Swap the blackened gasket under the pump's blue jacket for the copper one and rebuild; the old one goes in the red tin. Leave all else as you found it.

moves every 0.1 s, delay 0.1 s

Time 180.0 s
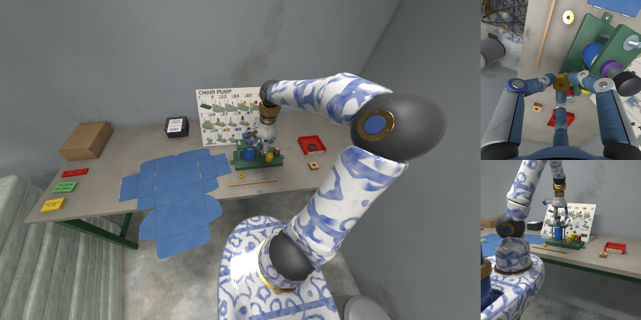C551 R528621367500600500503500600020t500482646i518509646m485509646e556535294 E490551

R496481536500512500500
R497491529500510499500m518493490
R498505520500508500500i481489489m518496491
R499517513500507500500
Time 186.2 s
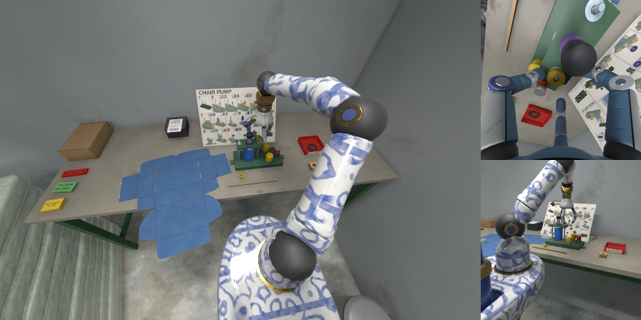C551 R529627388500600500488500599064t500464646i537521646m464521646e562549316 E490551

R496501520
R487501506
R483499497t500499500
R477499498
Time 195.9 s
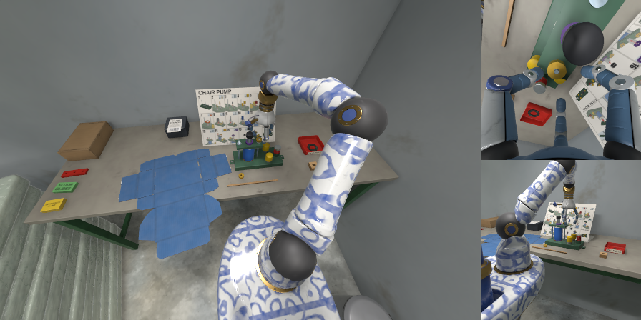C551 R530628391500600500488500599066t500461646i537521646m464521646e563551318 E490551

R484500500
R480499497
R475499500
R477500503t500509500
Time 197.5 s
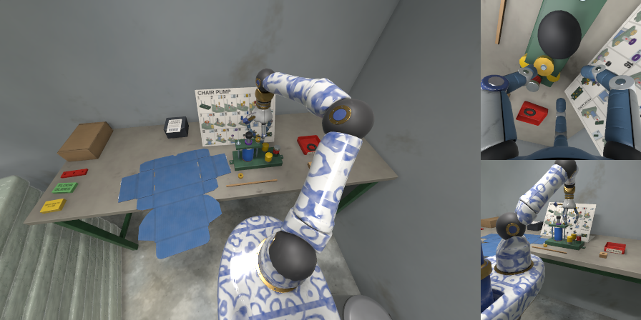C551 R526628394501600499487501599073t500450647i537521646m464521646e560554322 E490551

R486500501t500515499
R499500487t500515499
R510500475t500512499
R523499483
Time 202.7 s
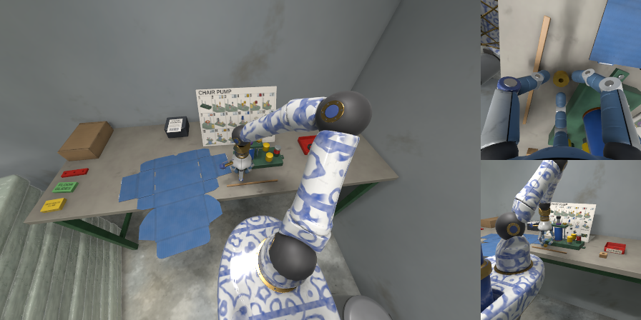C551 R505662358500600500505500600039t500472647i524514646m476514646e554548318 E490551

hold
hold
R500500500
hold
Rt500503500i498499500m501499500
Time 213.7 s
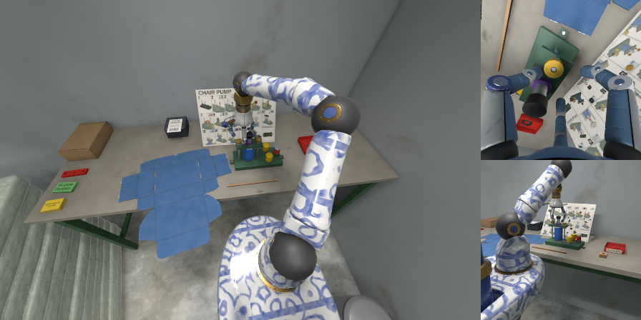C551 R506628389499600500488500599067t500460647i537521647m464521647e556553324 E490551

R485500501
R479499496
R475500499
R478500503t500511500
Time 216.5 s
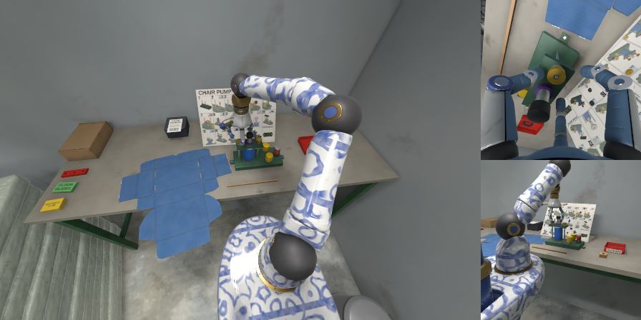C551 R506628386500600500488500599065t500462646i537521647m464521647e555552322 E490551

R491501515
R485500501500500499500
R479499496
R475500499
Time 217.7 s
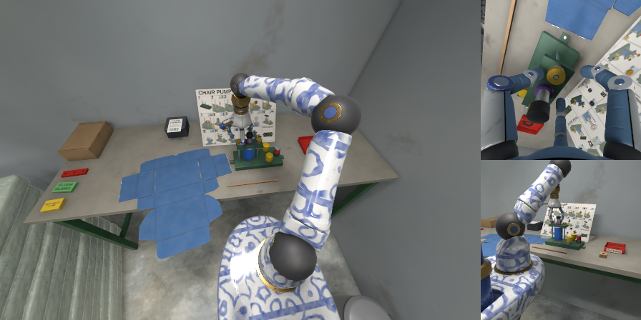C551 R506628386500600500488500599065t500462646i537521647m464521647e555552323 E490551

R492501515
R485500501t500499500
R480499497
R475500500
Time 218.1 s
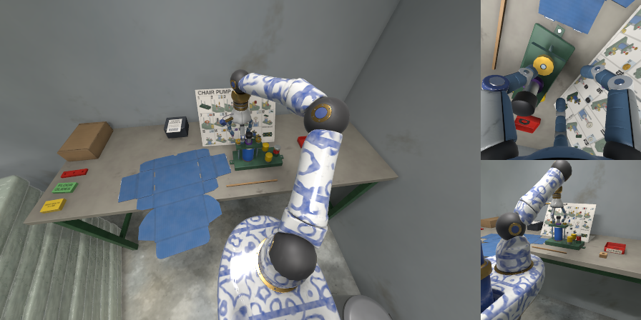C551 R503628391501600499487501599072t500452647i537521647m464521647e552556328 E490551

R478500504t500510500
R487500502t500514499
R498500487t500514499
R509500475t500510499
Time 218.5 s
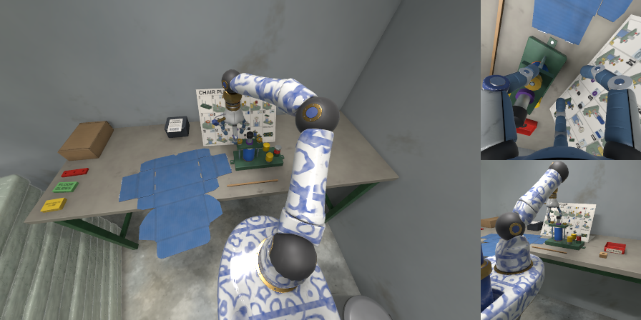C551 R496628390500600500488501599068t500457647i537521647m464521647e549557329 E490551

R522499482t500503500
R529499499t500497500
R521500517t500495501
R506500525
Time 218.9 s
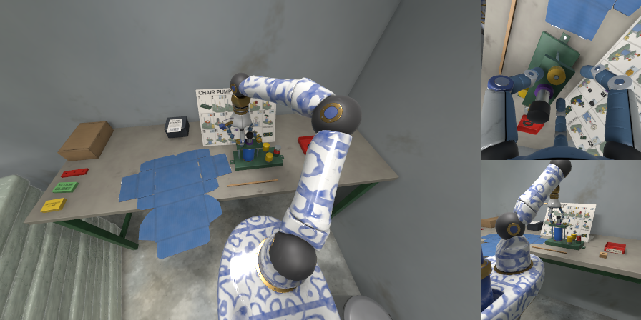C551 R506628386500600500488500599065t500462646i537521647m464521647e555553323 E490551

R492501516t500498500
R485501501e488500504
R480500497
R476499500
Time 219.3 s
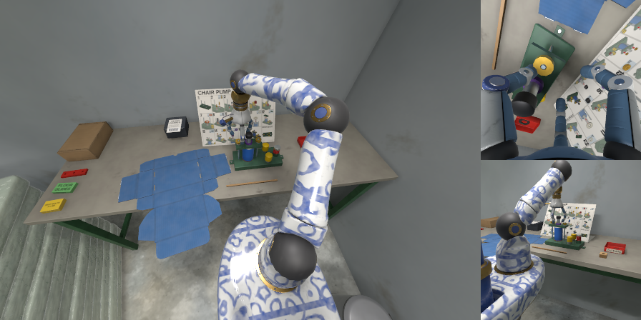C551 R503628391501600499487501599072t500452647i537521647m464521647e552556328 E490551

R478500504t500510499
R487500502t500514499
R498500488t500514499
R508500475t500510499
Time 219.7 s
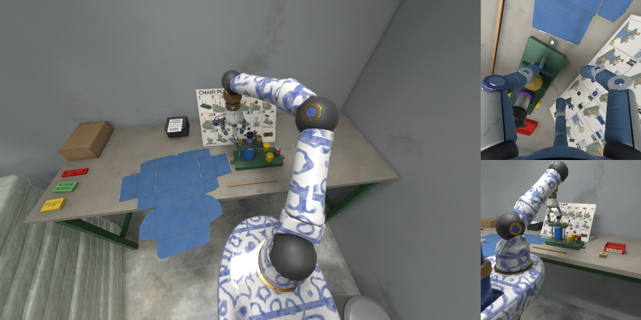C551 R497628390500600500488501599068t500457647i537521647m464521647e549557329 E490551

R522499482t500504499
R530499497t500497500
R522500504t500495501
Rt500495501
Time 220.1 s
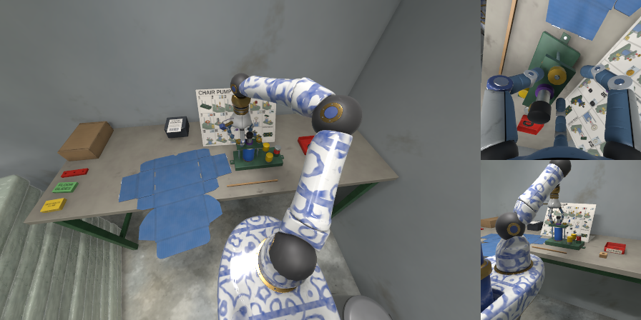C551 R506628385500600500488500599065t500462646i537521647m464521647e555552323 E490551

hold
hold
R500500514
R498500524
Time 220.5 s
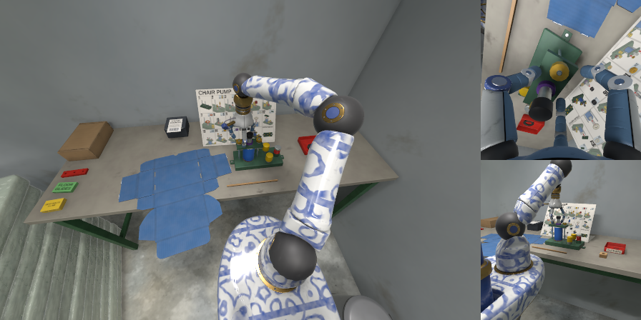C551 R506628386500600500488500599068t500458647i537521647m464521647e556552323 E490551

R491501516
R485500501
R480499496
R476499500501501501500t500505500
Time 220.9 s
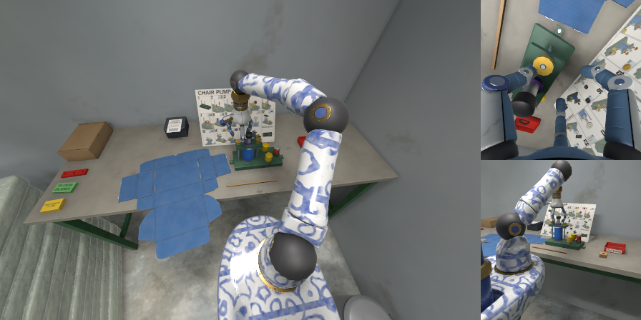C551 R503628391501600499487501599072t500452647i537521647m464521647e552557328 E490551

R479500504t500511499
R487500502t500515499
R498500488t500514498
R508500475t500510498
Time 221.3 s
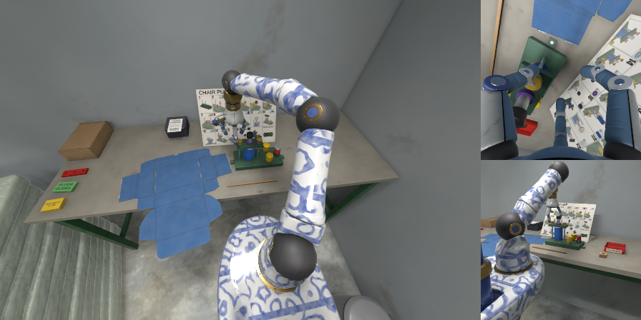C551 R496628390500600500488500599068t500458647i537521647m464521647e549557329 E490551

R522499482t500504499
R530499499t500497501
R522500517t500494501
R506500525
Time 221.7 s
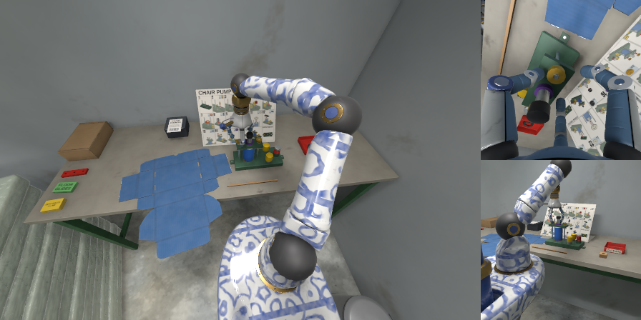C551 R506628386500600500488500599065t500462646i537521647m464521647e556553323 E490551

R491501515
R485500501
R480499496
R475500499t500503500
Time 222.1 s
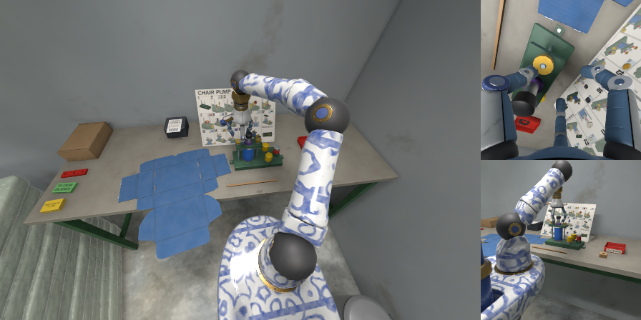C551 R503628391500600500487500599071t500453647i537521647m464521647e553557328 E490551

R477500503t500510500e485501505
R486500503t500514499
R498500488t500513499
R509500475t500510499
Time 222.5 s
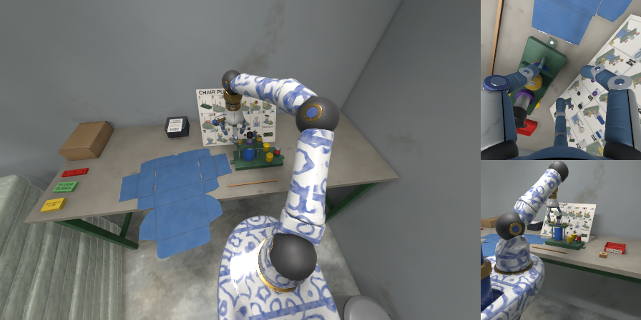C551 R497628390500600500488500599068t500457647i537521647m464521647e549557329 E490551

R522499482t500504499
R530499499t500497500
R521500517t500495501
R506500525t500495501
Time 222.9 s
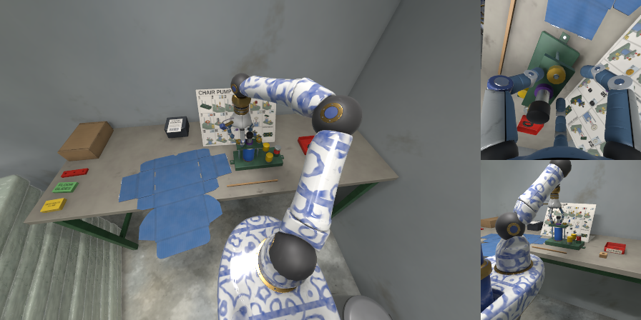C551 R506628386500600500488500599065t500462646i536521647m464521647e555553323 E490551

R492501515
R485500501
R480499496
R475500500t500503499
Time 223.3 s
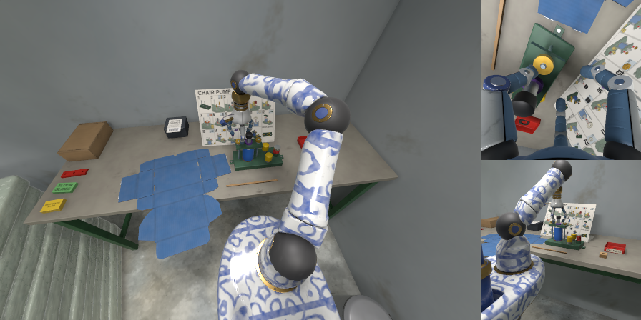C551 R503628391500600500487500599071t500452647i537521647m464521647e553556328 E490551

R478500504t500510499
R487500502t500515499
R498500487t500514499
R508500475t500511498
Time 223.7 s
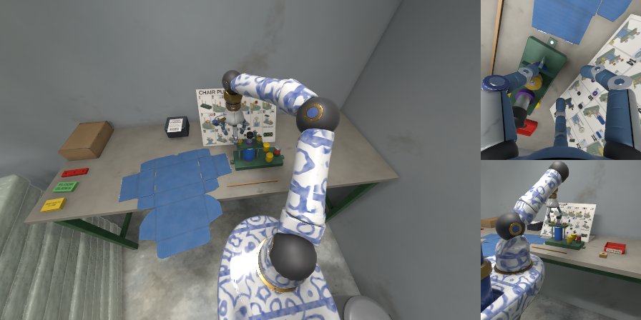C551 R497628390500600500488500599069t500457647i537521647m464521647e549557329 E490551

R522499482t500504499
R530499499t500497500
R521500517t500495501
R506500525t500495501
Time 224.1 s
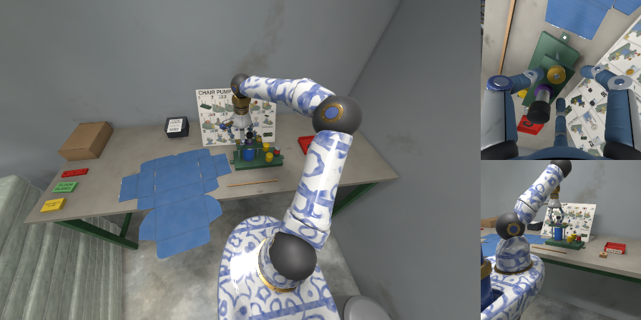C551 R506628386500600500488500599065t500462646i536521647m464521647e556553323 E490551

R492501515
R485501501
R479499497e486498502
R475500500
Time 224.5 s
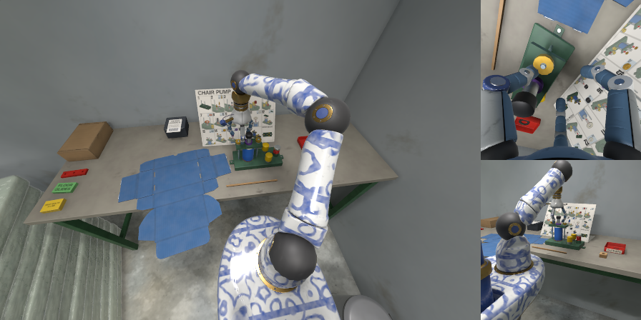C551 R503629391500600500487501599071t500453647i537521647m464521647e553557328 E490551

R477500503t500510499
R486500502t500515499
R498500488t500515499
R509500475t500510499
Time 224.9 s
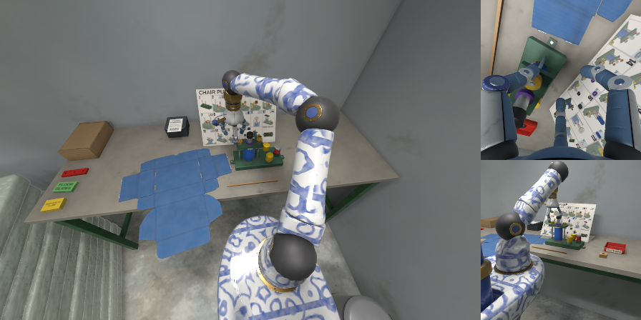C551 R497629390500600500488500599068t500457647i537521647m464521647e549557329 E490551

R522499482t500503500
R530499497t500497500
R521500503t500495501
R508500501
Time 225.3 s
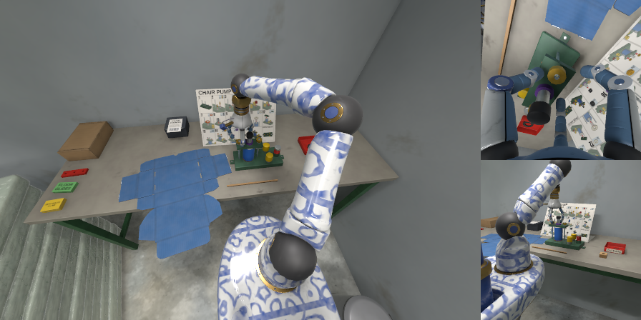C551 R506628385500600500488500599065t500462646i536521647m464521647e555552322 E490551

hold
Rt500499500
R500500500500499499500t500504500i497499500m503499500
R497500498500492499500t500506500i495497500m505498500
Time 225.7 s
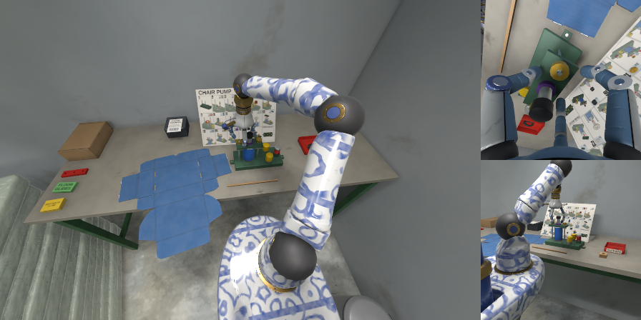C551 R507628385500600500488500599067t500459647i536521647m464521647e557552322 E490551

R495500496500485500500
R494500494500482500500t500506500i495497500m505497500
R494500494500482500500t500506500i495497500m505497500
R493500494500482500500t500506500i495497500m505497500
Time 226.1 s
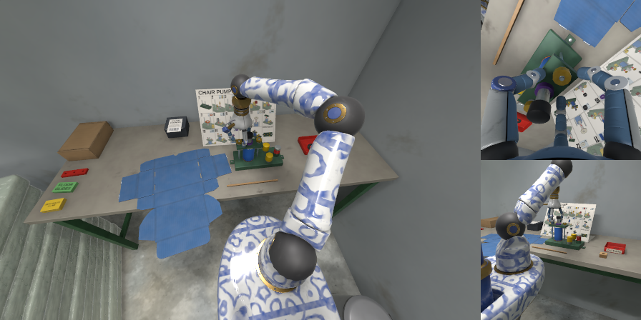C551 R504628383500600500467500594054t500466647i531518647m469518647e557553323 E490551

R494500494500480500500t500506500i495497500m505497500
R497500496500476500500t500506500i495497500m505497500
R499500499500473500500t500506500i495497500m505497500
R500500500500471500500t500506500i495497500m505497500
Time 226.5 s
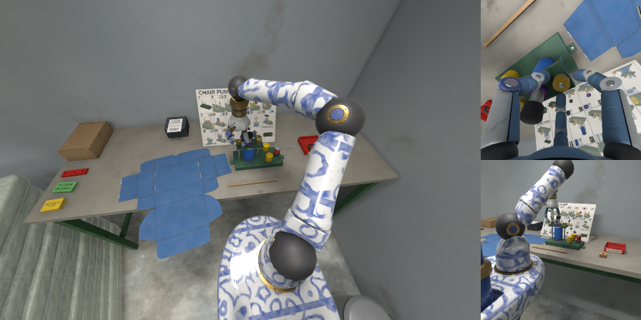C551 R503629382500600500438500579040t500474647i525514647m475515647e559554324 E490551

R500500500500472499500t500506500i494497500m505497500
R500500500500482499500t500506500i494497500m505497500
Rt500506500i494497500m505497500
Rt500501499i494497499m505497499
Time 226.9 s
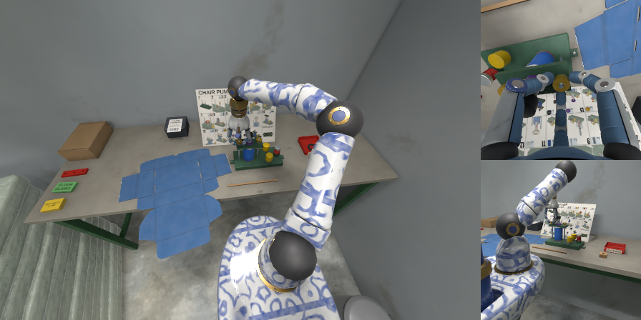C551 R502629382501600500416500555027t500480647i519511647m481511647e561557326 E490551

Ri498499499m505497500
Rt500507497i494496497m505497498
Rt500516494i484491492m514492493
Rt500522489i476486485m522487485
Rt500518492i480488488m518489489
Rt500519490i478487486m520488487
Rt500521489i475486484m523487485
Rt500523488i473485482m525485483
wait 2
R500499500500507501500
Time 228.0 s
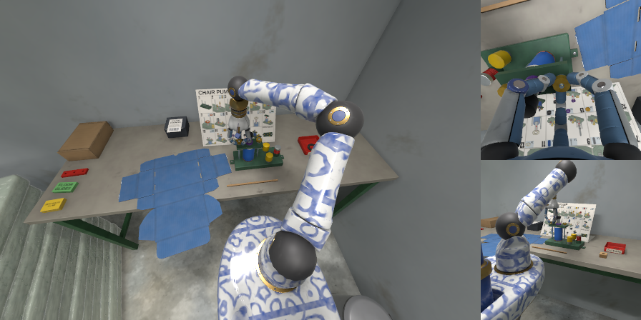C551 R502629382501600500417500555020t500482647i516509647m484509646e561557326 E490551

R500499500500514501500
R500499500500517500500
R499499501500517500500t500519490i476489485m521486486
R499499500500517500500i475490485m520484486
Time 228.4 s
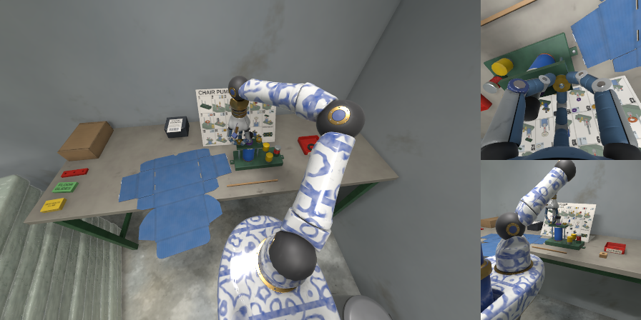C551 R503629381500600500426500568020t500483647i517507646m485511646e560556325 E490551

R500499500500517500500t500521489i473490484m521483484
R500499500500517500500t500522488i471490482m523481482
R500499500500518500500m522481483
R500499501500518500500
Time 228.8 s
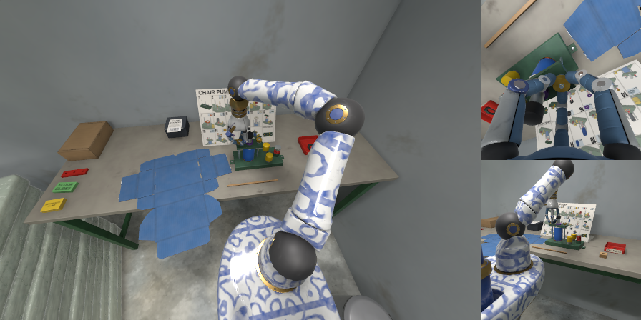C551 R503629381501600500446500584020t500483647i517506646m486511646e558554324 E490551

R500499501500517500500i470491482m522480483
R500499500500517501500
R500499500500516501500
R500499501501510500500
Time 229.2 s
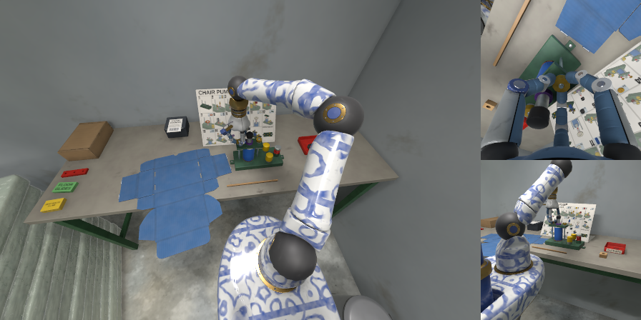C551 R502629381500600500469501595020t500483647i517507646m485511646e557553323 E490551

hold
Ri470492482m522480482
hold
R500500500
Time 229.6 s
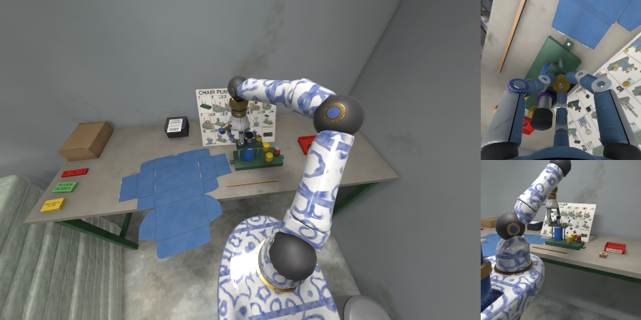C551 R502629382500600500478500598020t500483647i517507646m485510646e556552322 E490551

hold
hold
hold
Ri470493482m522479482
hold
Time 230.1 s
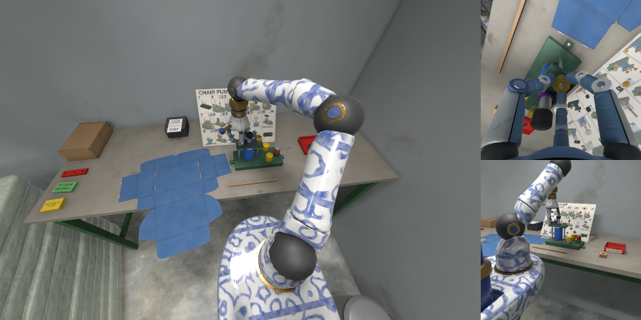C551 R502629381500600500478500597020t500483647i516508646m485510646e556552322 E490551

hold
hold
Rt501521489i472490484m524482483
Rt500510496i486496494m511490494
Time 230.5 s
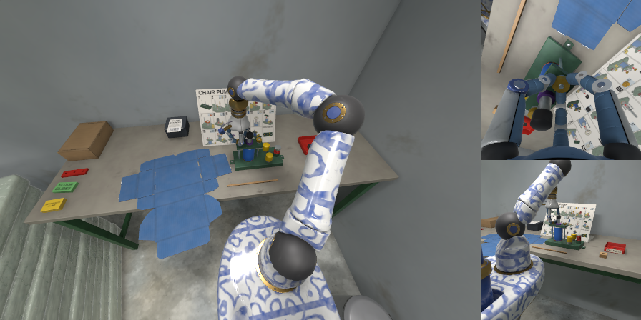C551 R502629381500600500478500597020t500483647i516509646m484510646e556552322 E490551

Rt500499500i500500501m501500500
Ri501501500m499500500
Rt500499500m499500500
Rt500499499i501502499m498500499
Rt500497499i502502499m497501499
Rt500491499i507505499m492504499
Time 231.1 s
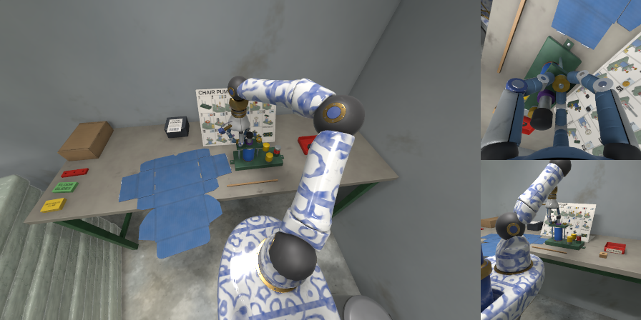C551 R502629381500600500478500597025t500480647i518509647m482511647e556552322 E490551

Rt500491500i507505500m494503501
Rt500495500i504503500
hold
hold
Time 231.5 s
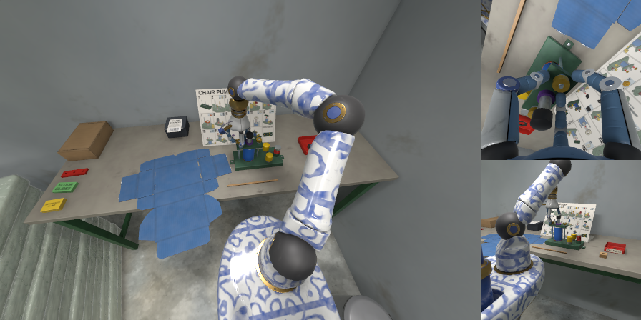C551 R502629382500600500478500598041t500471646i525514646m475514647e556552322 E490551

R500488500
R500474500
R500460500
R501452500
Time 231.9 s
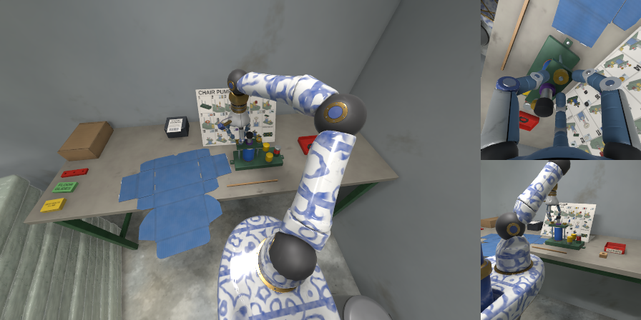C551 R502622382500600501478500598040t500472646i524514646m475514647e556550321 E490551

R506453501499503500500
R513461501499506500500
R526471503500508500500
R537483504500509500500
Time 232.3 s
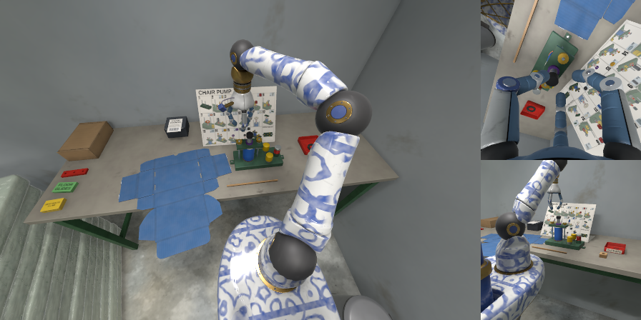C551 R506603382500600500483500599040t500472646i524514646m475514647e554547317 E490551

R541495505499509500500
R538507505499509500500
R528521504500509499500
R517533502500507499500
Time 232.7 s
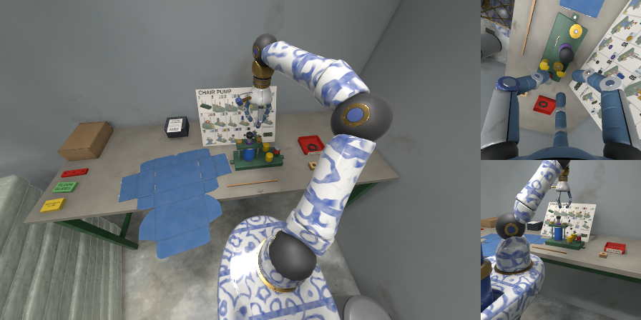C551 R523603384499600500497500600040t500472646i524514646m475514647e560546313 E490551

R507544501500504500500
R502547501
R500539500e504506505
R500527500
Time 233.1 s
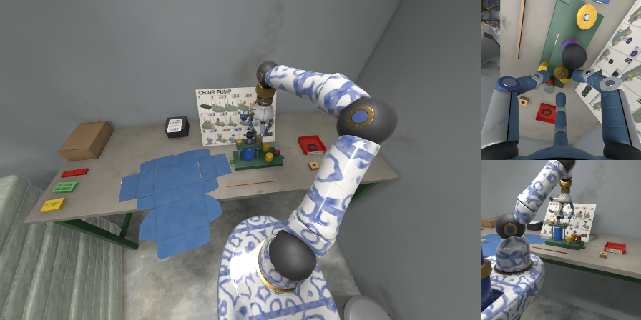C551 R526621384500600499502501600040t500472646i524514646m475514647e565549314 E490551

R500517500
R500512500
hold
hold
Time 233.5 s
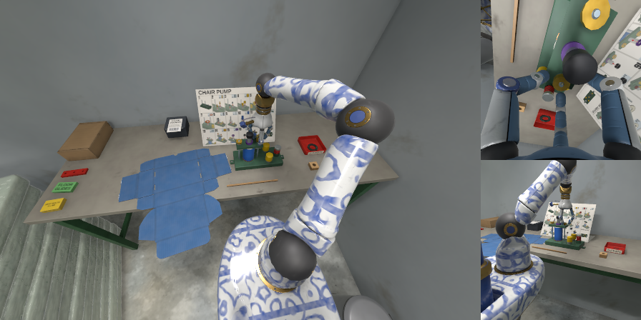C551 R526628384500600499502501600040t500472646i524514646m475514647e566550315 E490551

R500500500
R500500500
Rt500502500i498499500m503498499
Rt500504500i496498500m505497499
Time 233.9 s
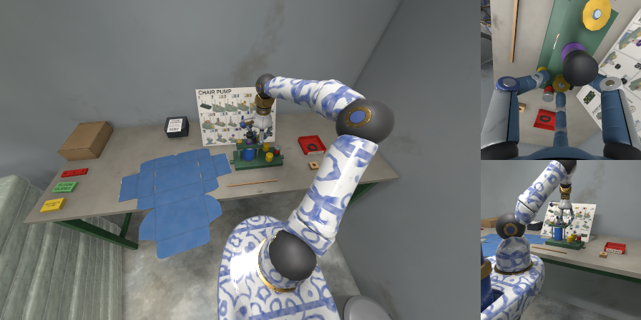C551 R526628384500600500502500600040t500472646i524514646m475514647e566550315 E490551

Rt500504500
Rt500504500i496498500m504498500
Rt500504500i497498500m504498500
Rt500504500i497498500
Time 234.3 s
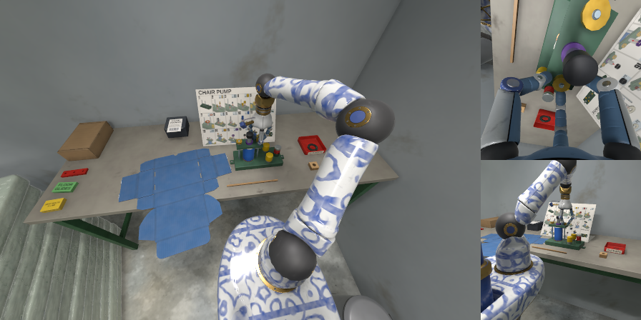C551 R526628384500600500502500600030t500477646i520512646m480511646e566550315 E490551

Rt500504500i496498500m504498500
Rt500504500m500501500
Rt500504500i500501500m499500500
Rt500503499i496497498m506497498
Rt500510495i486492493m516491492
Rt500511494i484491492m517490491
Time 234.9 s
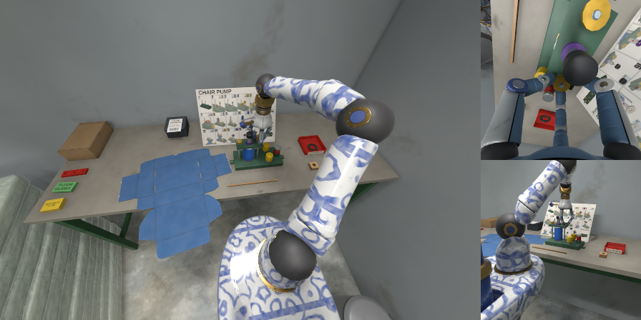C551 R526628384500600500502500600023t500482647i518510646m482510647e566550315 E490551

Rt500512494i483490491m518490490
Rt500513493i482489489m519490489
Rm520491489
hold
Ri482489490
R500499500500501500500
R500499500500507500500
R500499500500514500500
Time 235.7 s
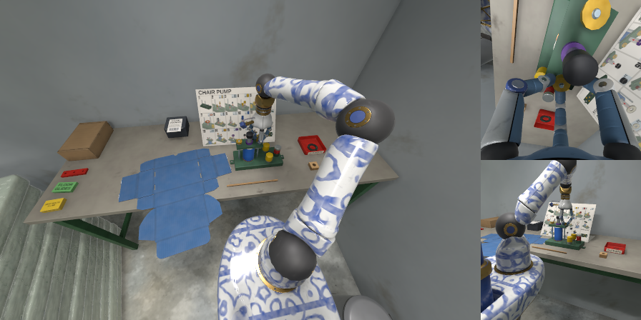C551 R526628384500600500504500600021t500483646i517509646m484509646e566550315 E490551

R499499500500517500500
R499499500500518500500t500514493i479491488m519489489
R499499500500518500500t500517491i476490486m520487487
R499499500500518500500t500519490i473490484m522485485
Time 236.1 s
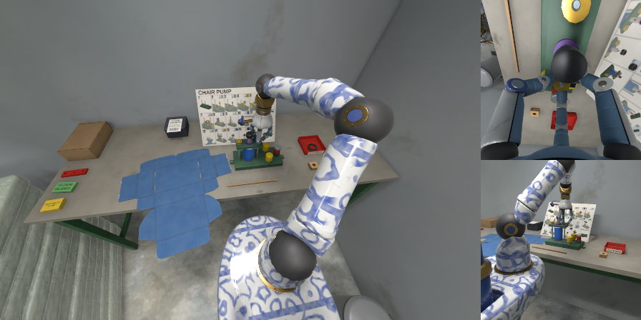C551 R526628384500600500529500596021t500482646i518507646m486510646e564549314 E490551

R499499500500518500500i472489483m522484485
R499499500500518500500i472490483
R499499501500518500500
R499499501500517500500
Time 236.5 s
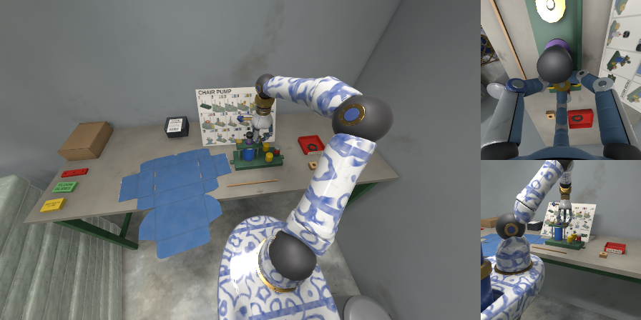C551 R526628384500600500552500585020t500483646i518507646m486510646e562547314 E490551

R499499501500513500500
R499499501500509500500
R499499501500507500500i471491483m521483485
R499499501500507500500
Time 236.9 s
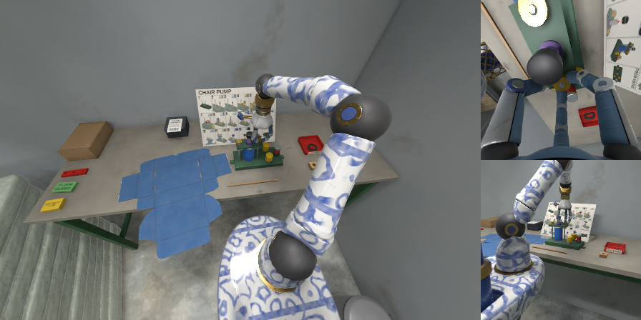C551 R526628384500600499566500575020t500482646i518507646m486510646e560546313 E490551

R499499501500506500500
R499499501500506500500
hold
Rt501519490i470492483m520482485
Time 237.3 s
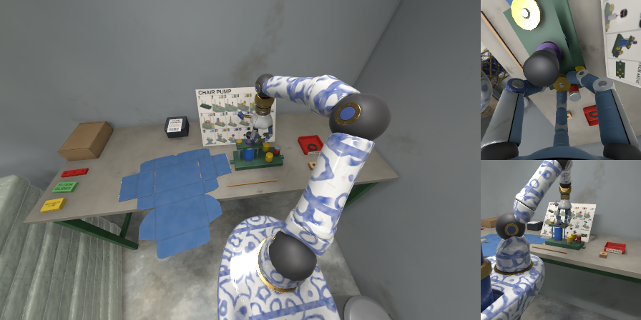C551 R526628384500600499572500570020t500483646i518507646m486510646e560546313 E490551

hold
hold
R500500500500500500500
hold
